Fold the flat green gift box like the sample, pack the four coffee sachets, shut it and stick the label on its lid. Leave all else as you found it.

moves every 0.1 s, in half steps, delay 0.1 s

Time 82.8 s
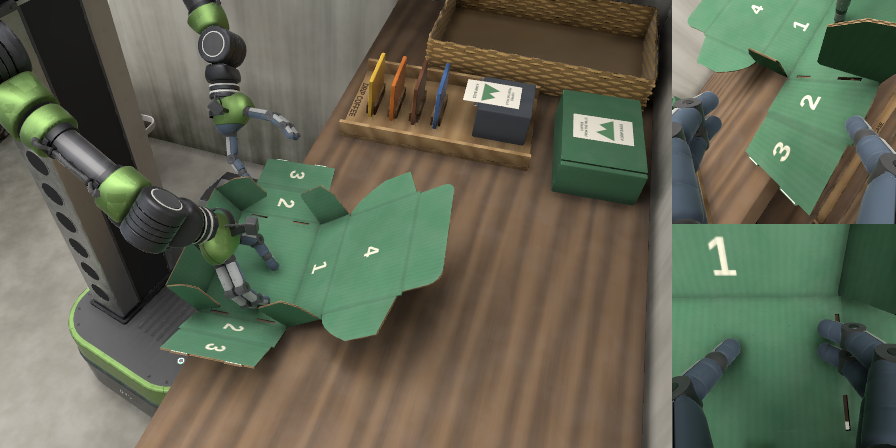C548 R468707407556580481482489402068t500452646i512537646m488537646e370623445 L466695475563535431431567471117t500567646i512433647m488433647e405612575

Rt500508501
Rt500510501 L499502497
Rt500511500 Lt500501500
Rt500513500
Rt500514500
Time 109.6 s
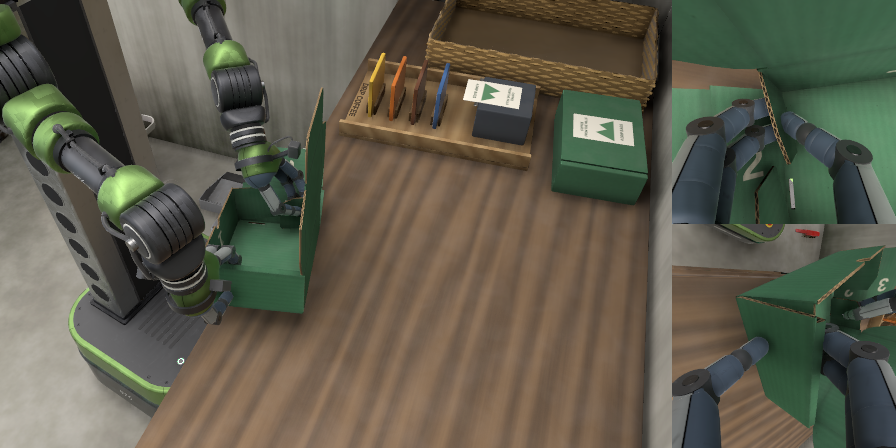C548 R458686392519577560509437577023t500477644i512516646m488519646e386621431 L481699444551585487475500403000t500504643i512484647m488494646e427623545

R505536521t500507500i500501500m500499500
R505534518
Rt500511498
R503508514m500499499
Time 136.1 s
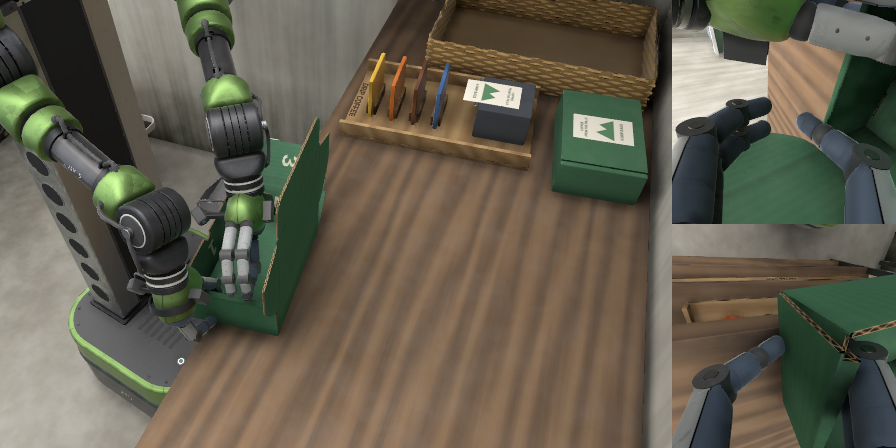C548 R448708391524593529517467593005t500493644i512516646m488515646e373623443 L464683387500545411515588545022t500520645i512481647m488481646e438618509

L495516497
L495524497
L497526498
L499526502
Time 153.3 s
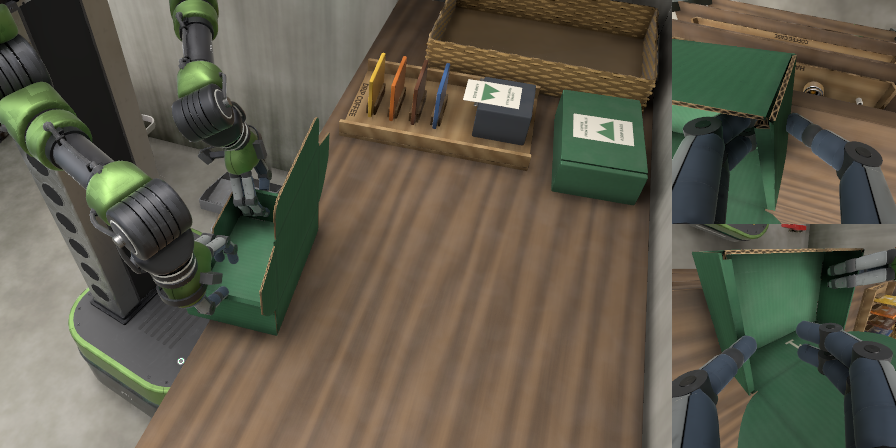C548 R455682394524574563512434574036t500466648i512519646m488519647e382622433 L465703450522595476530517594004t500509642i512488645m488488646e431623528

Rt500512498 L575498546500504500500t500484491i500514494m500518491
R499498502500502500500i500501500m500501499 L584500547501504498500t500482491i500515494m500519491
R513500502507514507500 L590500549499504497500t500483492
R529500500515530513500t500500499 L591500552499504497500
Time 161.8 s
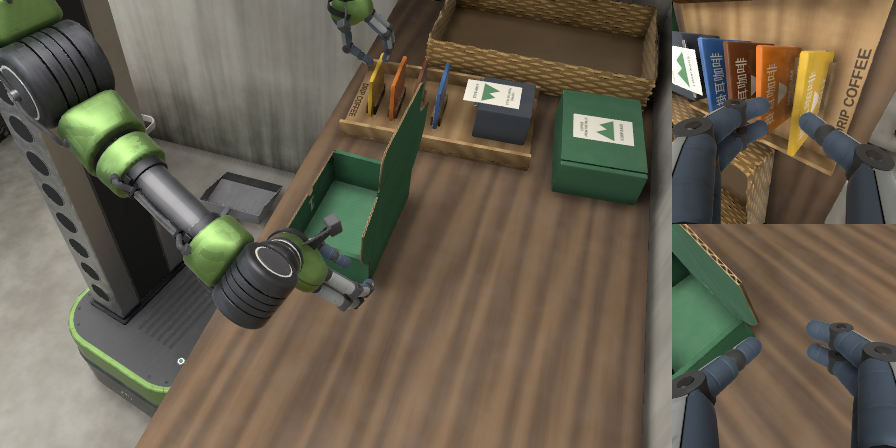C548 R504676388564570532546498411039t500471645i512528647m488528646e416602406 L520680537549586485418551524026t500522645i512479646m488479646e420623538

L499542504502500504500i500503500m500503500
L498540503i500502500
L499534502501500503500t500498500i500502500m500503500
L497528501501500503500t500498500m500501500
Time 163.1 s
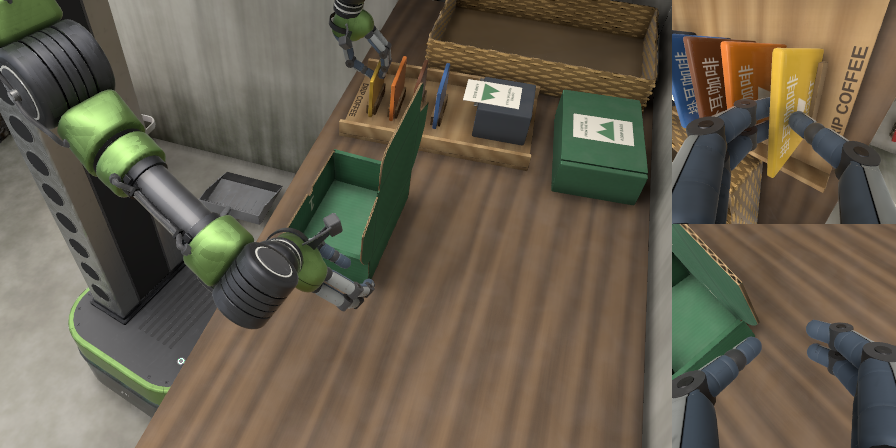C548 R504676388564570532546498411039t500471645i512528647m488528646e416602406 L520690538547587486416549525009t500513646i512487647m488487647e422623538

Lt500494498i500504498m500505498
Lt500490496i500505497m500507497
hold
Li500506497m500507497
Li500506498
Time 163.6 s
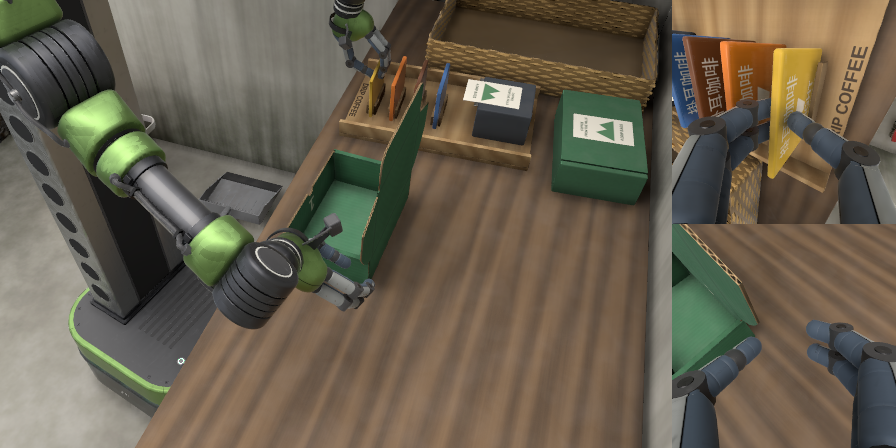C548 R504676388564570532546498411039t500471645i512528647m488528646e416602406 L520690538547587486416549525005t500511645i512488646m488489647e422623538

hold
hold
L494458498499500494500
L488420492498500489500
L471408468495500479500
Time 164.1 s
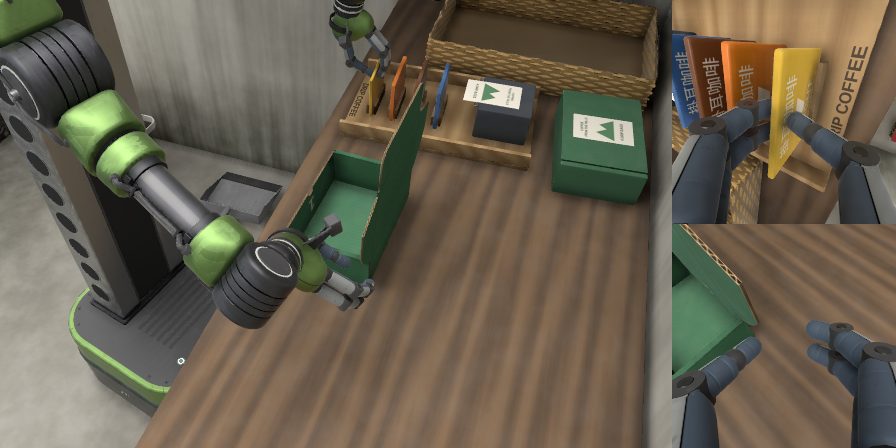C548 R504676388564570532546498411039t500471645i512528647m488528646e416602406 L520688538547587486417549525005t500511645i512489646m488489646e422623538

L457426439492500476500
L451454409492500476500
L455472388492500480500
L470486373494504484500
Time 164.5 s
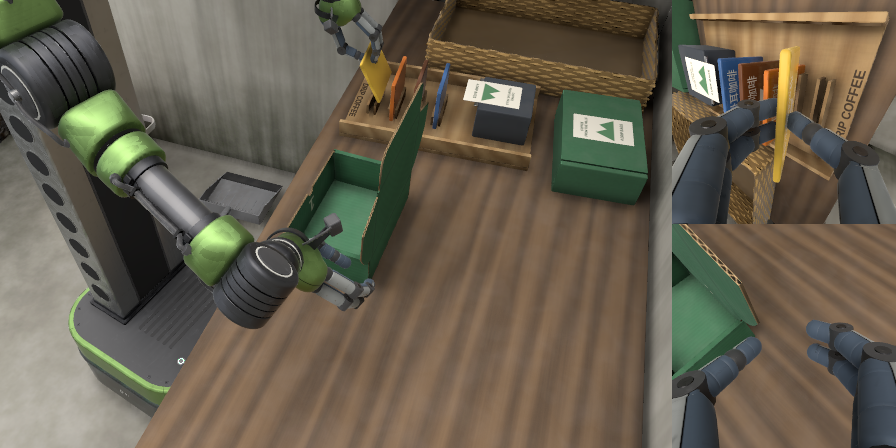C548 R504676388564570532546498411039t500471645i512528647m488528646e416602406 L513675526559579483424561523003t500510644i512490646m488490646e407620541

L485492369495506489500
L496496367496510492500
L499498366496512495500
L497500365496512495500
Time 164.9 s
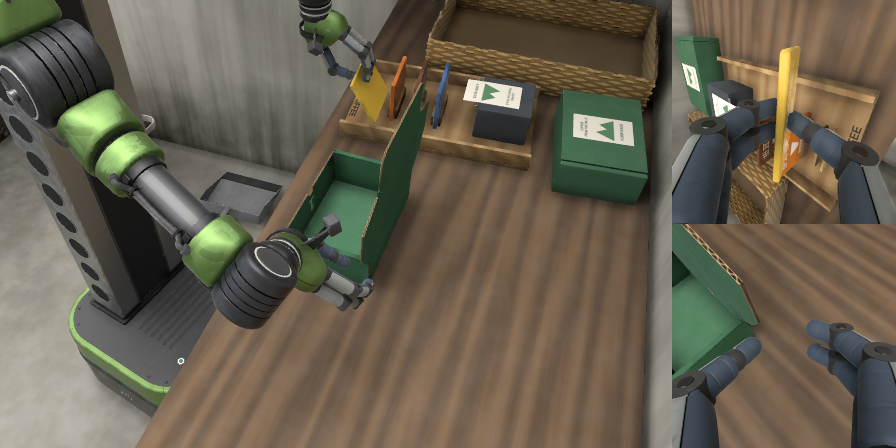C548 R504676388564570532546498411039t500471645i512528647m488528646e416601406 L511673504563575479429566524003t500510644i512490646m488490646e411621548

L494498366497510493500
L487500366496506492500
L479500367496504492500
L470502369494502491500
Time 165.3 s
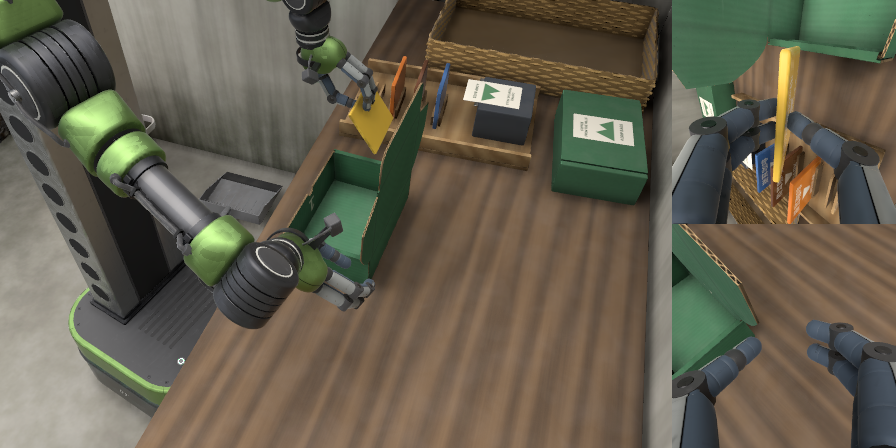C548 R504676388564570532546498411039t500471645i512528647m488528646e416602406 L510673481565572476433569526003t500510644i512490646m488490646e421622546

L466504368494500491500
L464512372495500489500
L466522376495502489500
L474548393496502492500
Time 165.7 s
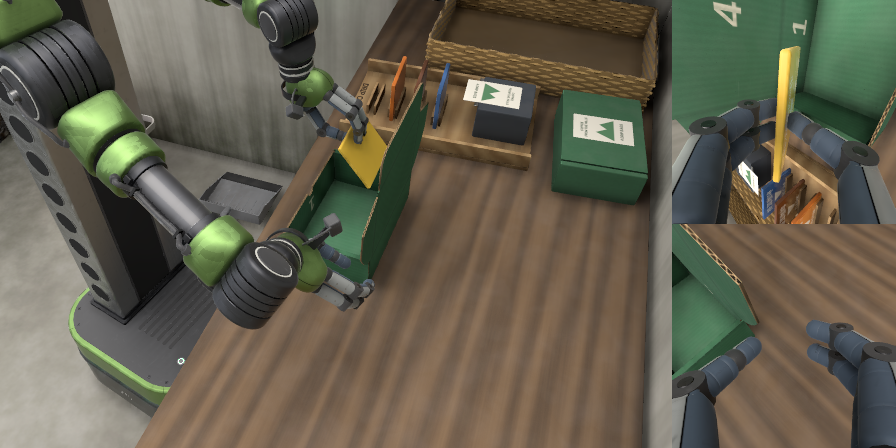C548 R504676388564570532546498411039t500471645i512528647m488528646e416602406 L505674462569568474437573525003t500510644i512490646m488490646e427623541

L483574414496502495500
L498588446
L510588471499500502500
L512574489501500506500
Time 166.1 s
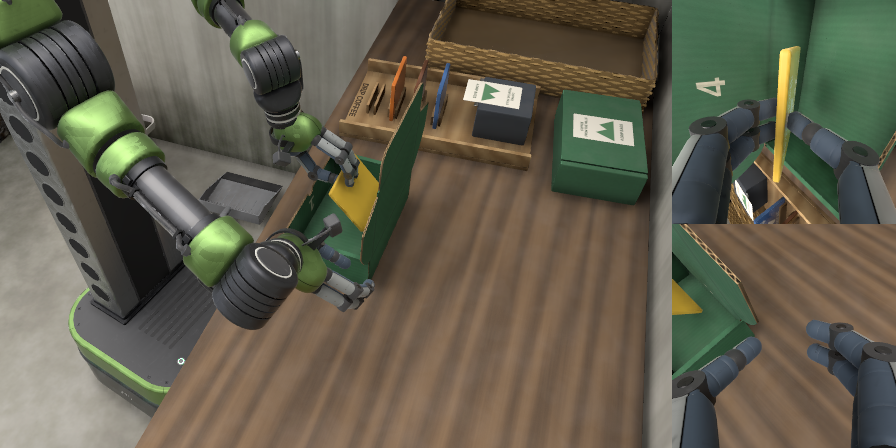C548 R504676388564570532546498411039t500471645i512528647m488528646e416602406 L503686445571565473440576524003t500510644i512490646m488490646e433623530

L508556498502500508500
L503542502504502512500
L502532501504502515500
L502526501508500520500
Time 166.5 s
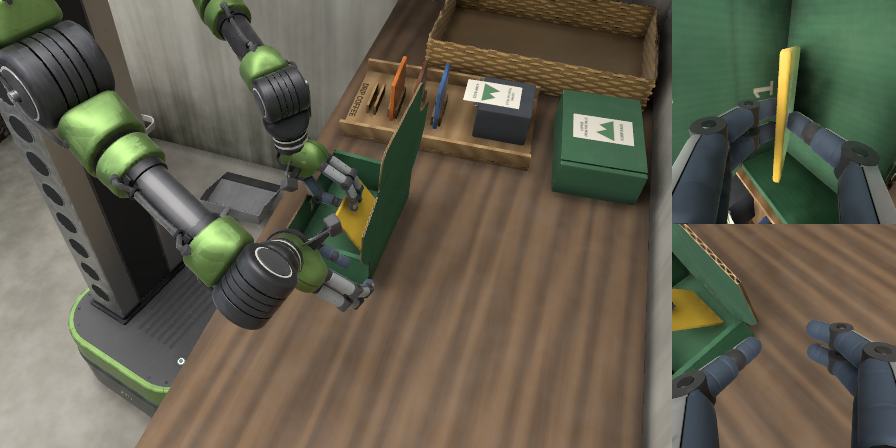C548 R504676388564570532546498411039t500471645i512528647m488528646e416602406 L504696444569568474437574525003t500510644i512490646m488490646e436622527

L502520501509500523500
L502514501507500519500i500505498m500504499
hold
L499502502502500504500
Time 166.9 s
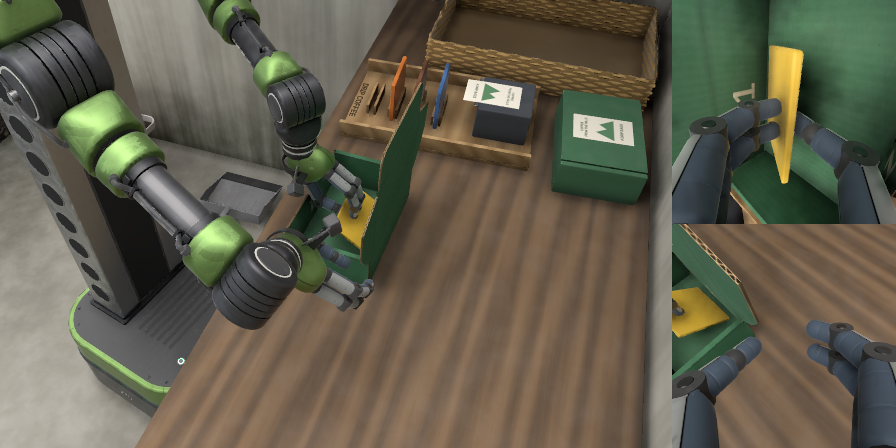C548 R504676388564570532546498411039t500471645i512528647m488528646e416602406 L504700444560577477428564528003t500511645i512490645m488491645e439621522

hold
hold
hold
hold
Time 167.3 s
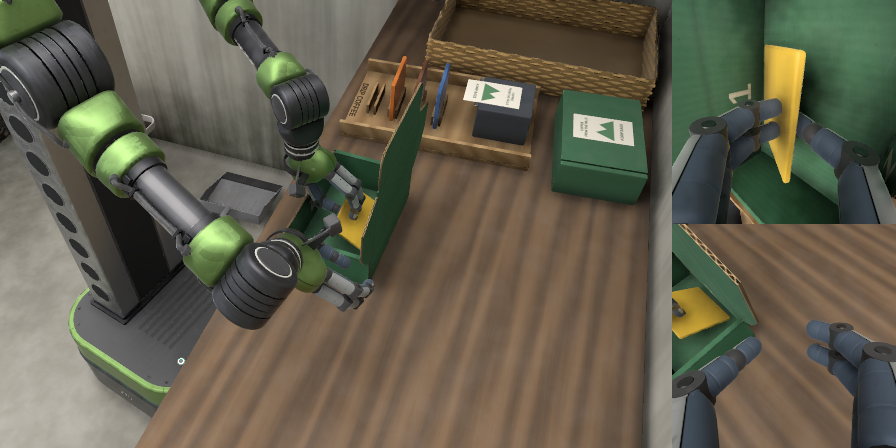C548 R504676388564570532546498411039t500471645i512528647m488528646e416602406 L504700444559577477428563528003t500511645i512490645m488491645e440621522

L502500501503500507500t500494498i500503500m500502500
L503500502504500515500t500498499i500501500m500501500
L504498501507500522500t500501500i500499500m500499500
L504496501511500527500
L503492499513500528500t500500499i500498500m500498500
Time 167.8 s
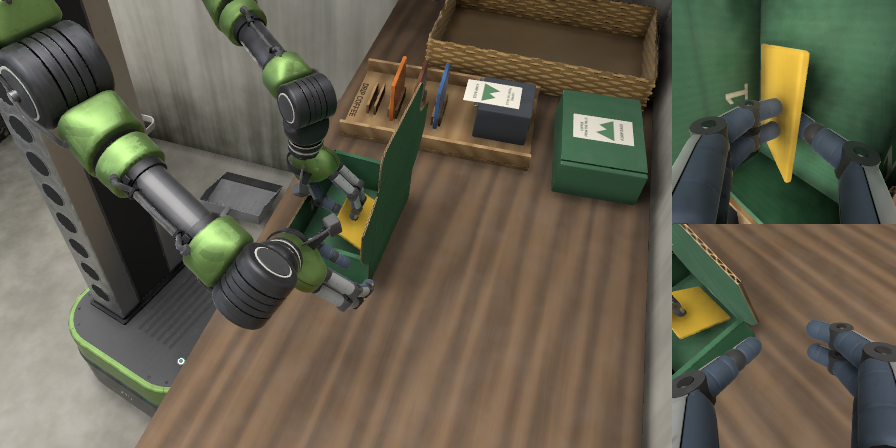C548 R504676388564570532546498411039t500471645i512528647m488528646e416602406 L505700444552583479423556530007t500513646i512490646m488490646e443620518

L500486500511500527500t500501499i500497500m500497500
L493466503507500519500t500507499i500491500m500492500
L489444509502500508500t500509500i500489501m500489501
L485420526497500491500i500492501m500492501
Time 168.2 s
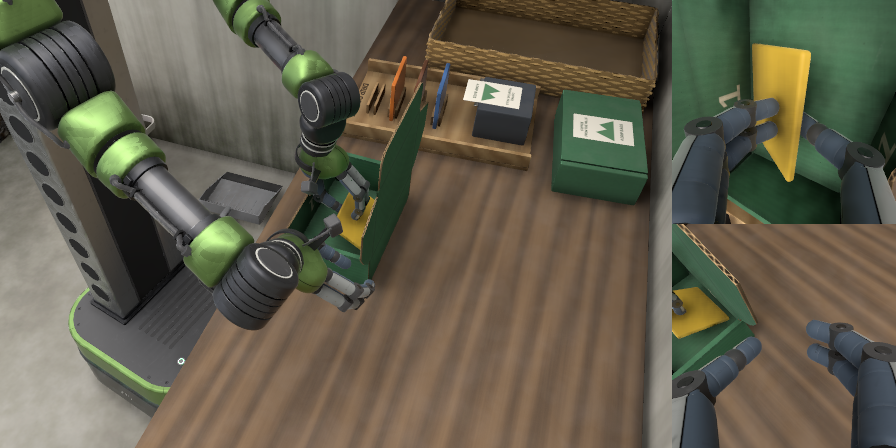C548 R505676388564570532546498411039t500471645i512528647m488528646e416602406 L505698443541590484416544533012t500516645i512486646m488487646e447618514

L485410548491500477500t500503501i500497501
L492420576491500474500m500499500
L502438600492500480500
L518460613495500487500
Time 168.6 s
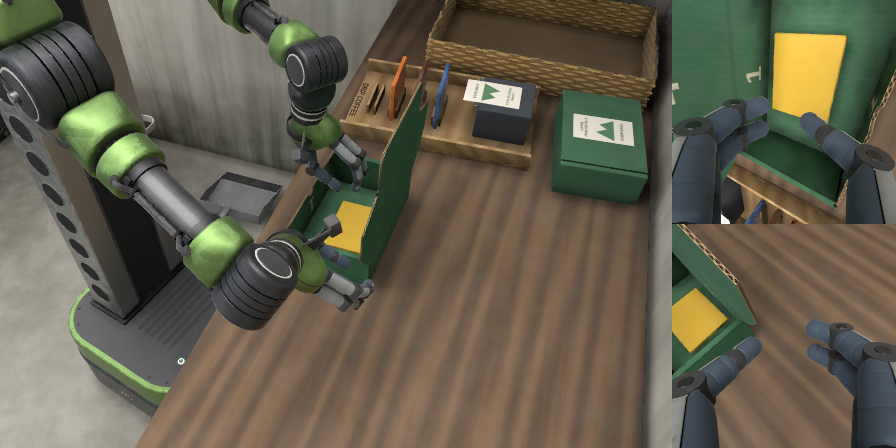C548 R504676388564570532546498411039t500471645i512528647m488528646e416602406 L503685450548586481420552531027t500523646i512479647m488479647e439622525

L529474618
L537484620499498494500
L542488620
L543492618501498498500
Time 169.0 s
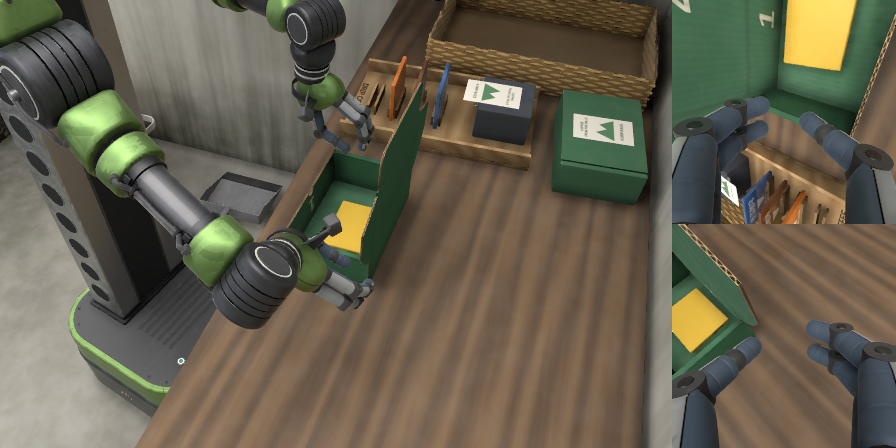C548 R504676388564570532546498411039t500471645i512528647m488528646e416602406 L507679469552582479423557530026t500522646i512479647m488479646e430623537

L543496618502496501500
L546498618502492504500
L550498616503490507500
L550498616504488508500
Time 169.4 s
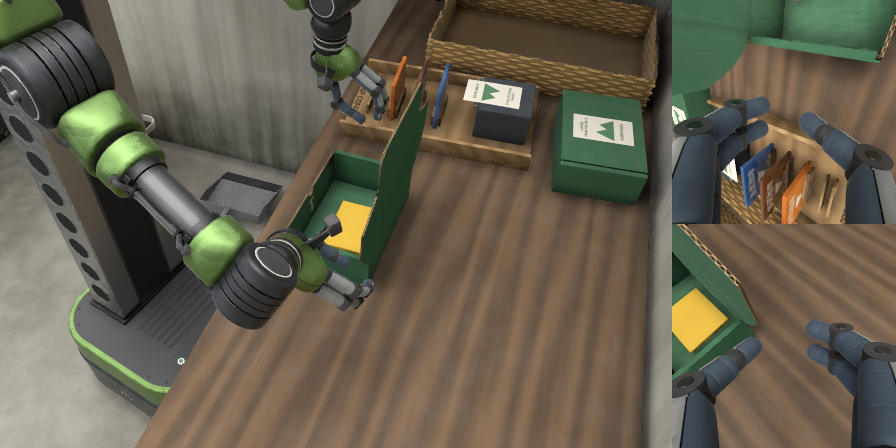C548 R504676388564570532546498411039t500471645i512528647m488528646e416602406 L516678491552583480422556528026t500522646i512479647m488479646e425623540

L550500616504490508500
L546500618504492505500
L543500618
L536502618
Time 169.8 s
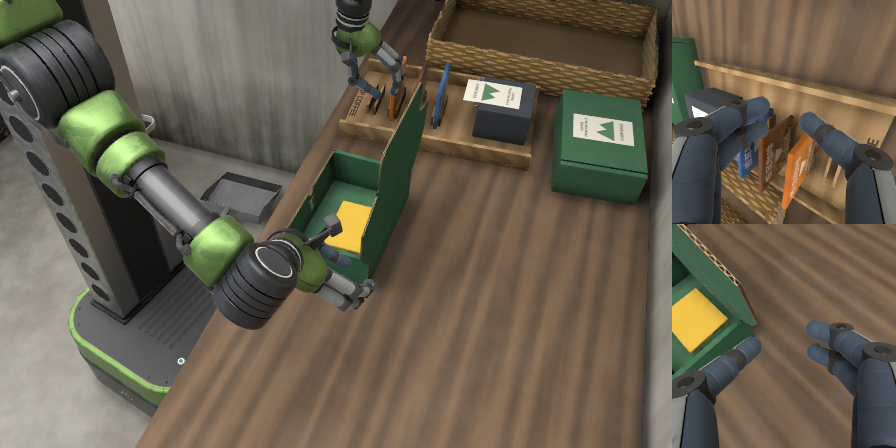C548 R504676388564570532546498411039t500471645i512528647m488528646e416602406 L523678509550585484418552525026t500522646i512479647m488479646e427623539

L532506613
L527506600
L522506582
L513504552
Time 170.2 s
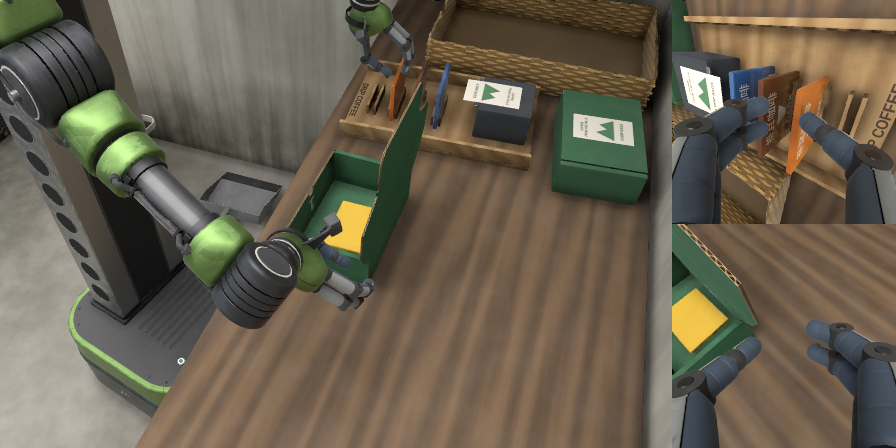C548 R504676388564570532546498411039t500471645i512528647m488528646e416602406 L530679529550585484418552525026t500522646i512479647m488479646e431623538

L504502527
hold
hold
hold
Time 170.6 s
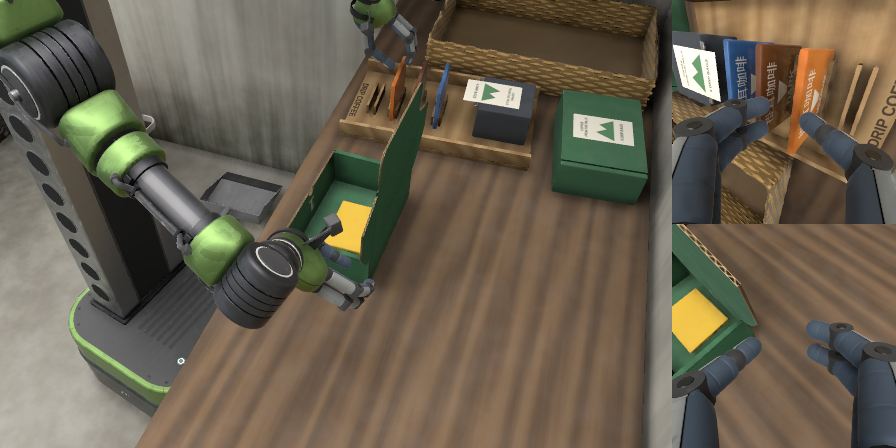C548 R505676388564570532546498411039t500471645i512528647m488528646e416602406 L531680534549586485418552525026t500522646i512479647m488479646e431623538

hold
hold
L500516500502500501500t500498499i500501500m500501500
L500534500501500503500t500497499i500503500m500503500
L500542500502500504500t500496498i500503499m500502499
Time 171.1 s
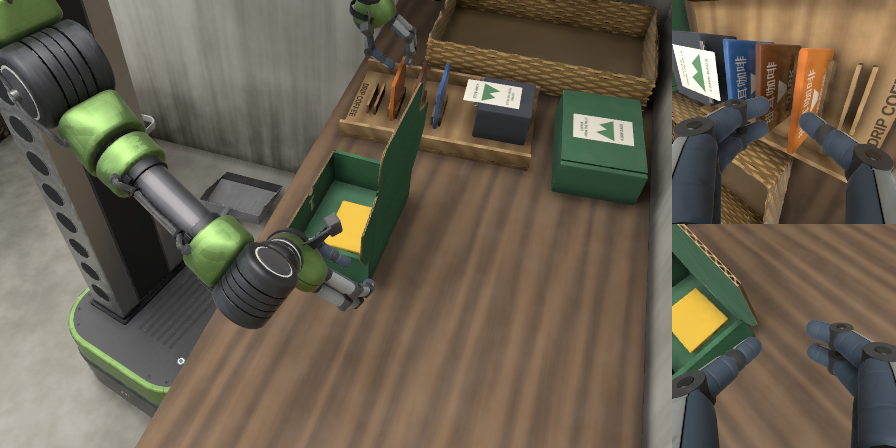C548 R504676388564570532546498411039t500471645i512528647m488528646e416602406 L531680534549586485418552525026t500522646i512479647m488479646e431623538

L499540502t500497500i500503500m500503500
L499534502502500504500t500499500m500501500
L497528501t500497499i500503499m500503499
L497516501501500503500t500500501i500501500m500500501
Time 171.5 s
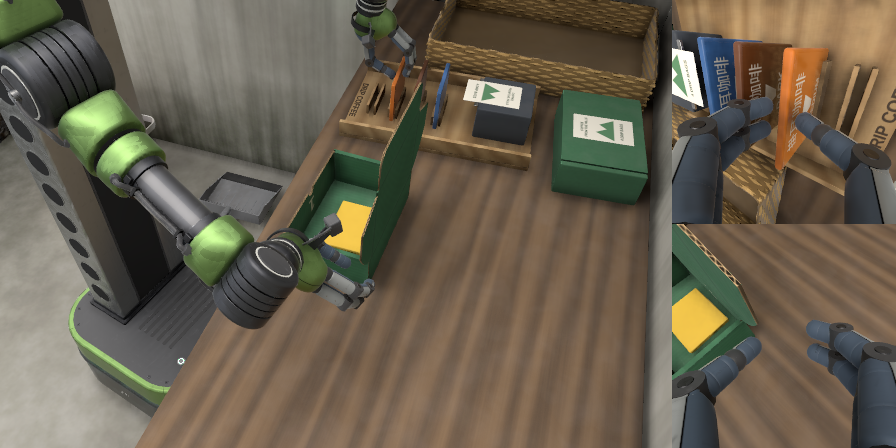C548 R505676388564570532546498411039t500471645i512528647m488528646e416602406 L531688534547587486417549525019t500519645i512483647m488482646e433623538

Lt500497499i500503499m500502499
Lt500501500i500500501m500499500
Lt500497499i500503499m500503499
Lt500497501i500504501m500503501
Lt500498501
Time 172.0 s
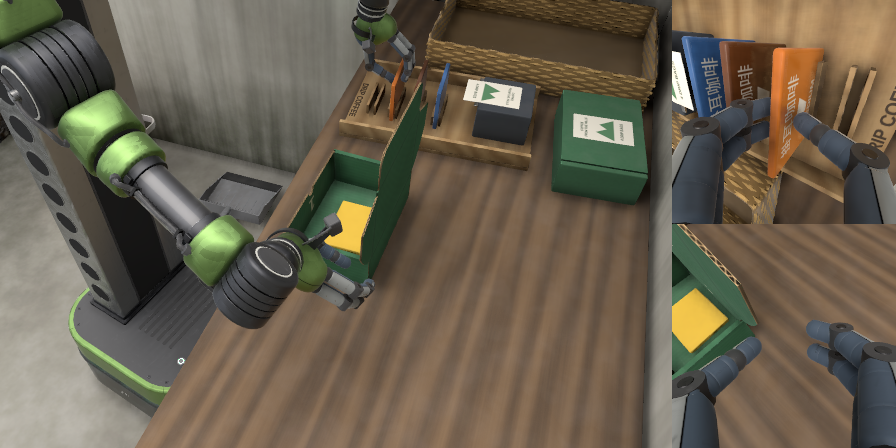C548 R504676388564570532546498411039t500471645i512528647m488528646e416602406 L531690534546587486416548525015t500516644i512485646m488484646e434623538

Lt500498501i500504501m500503501
Lt500496500i500505500m500505500
Lt500501500i500503499m500505500
Lt500501500i500501499m500505500
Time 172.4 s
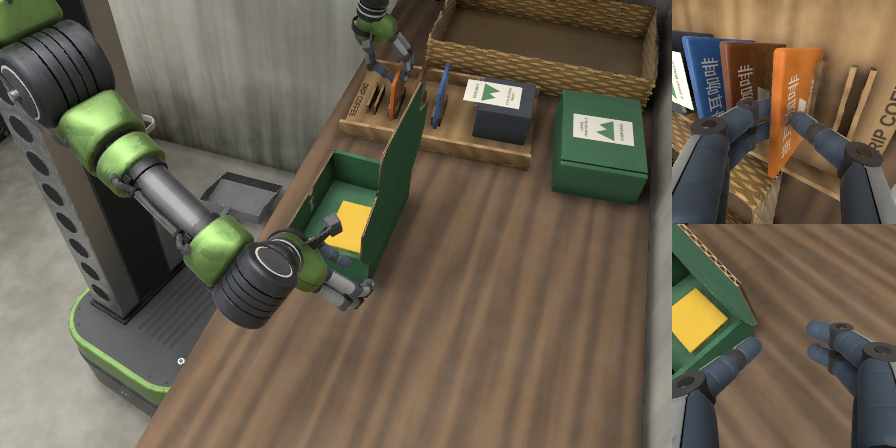C548 R504676388564570532546498411039t500471645i512528647m488528646e416602406 L531690534546587486416548525009t500514646i512489647m488488647e434623538

Lt500497499i500504498m500501499
Lt500492497i500505498m500502498
Lt500489497i500507498m500504498
Lt500491497i500507498m500505498
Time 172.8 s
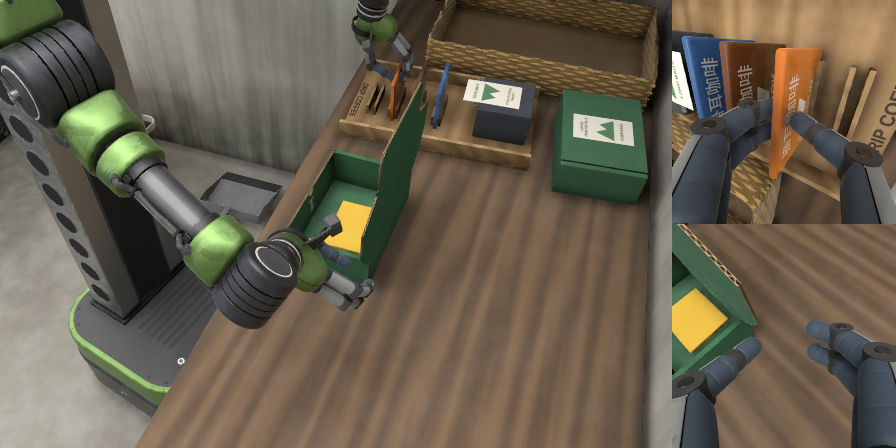C548 R504676388564570532546498411039t500471645i512528647m488528646e416602406 L531690534546588486416548525007t500513645i512489647m488489646e434623538

Li500508497
Lm500506498
hold
Lm500505498
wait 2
L494458498498500496500
L488420492497500491500
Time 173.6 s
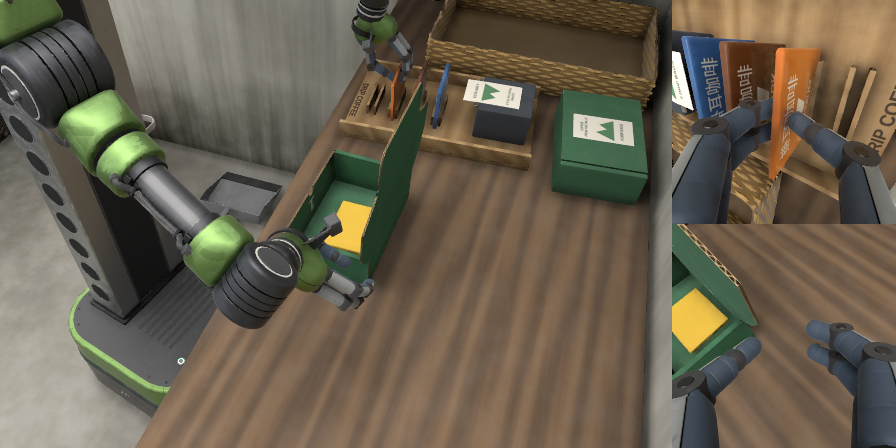C548 R504676388564570532546498411039t500471645i512528647m488528646e416602406 L531690534546588486416548525005t500512645i512490646m488490646e434623538

L475408469493500481500
L461426440492500473500
L454452411492500476500
L453470391493500478500
